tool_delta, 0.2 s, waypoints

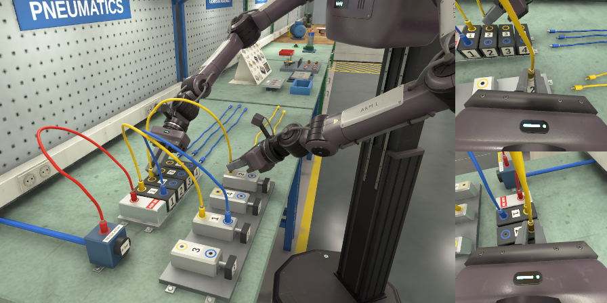R -204 429 782, -37 60 -71, -89 0 47, 12. L 15 431 806, -71 55 43, 52 0 86, 12. Base. Camera 510, 0 43 90, 100 0 0

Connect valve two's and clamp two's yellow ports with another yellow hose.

R488500506500498500488 L488499504500496500488 B500500500
